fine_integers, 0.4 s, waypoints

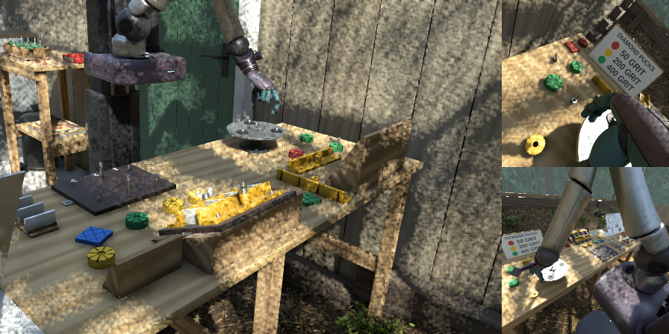R 393 325 113, 1 0 -100, 97 26 1, 66, tips 15 6 124, 24 87 125, 7 88 125, -10 41 66, -21 39 60. Base. Camera 1491 -846 501, -65 67 -36, 70 72 7
39342,32531,11280,19159,24868,111,6623,1507,617,12424,2376,8700,12543,667,8780,12535,-979,4051,6595,-2098,3933,5965,0,0,0

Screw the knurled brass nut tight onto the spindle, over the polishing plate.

37063,36084,8844,15051,27555,52,6633,1515,568,12436,2378,8679,12543,671,8774,12540,-985,4068,6507,-2074,3935,5981,-1,-4,0
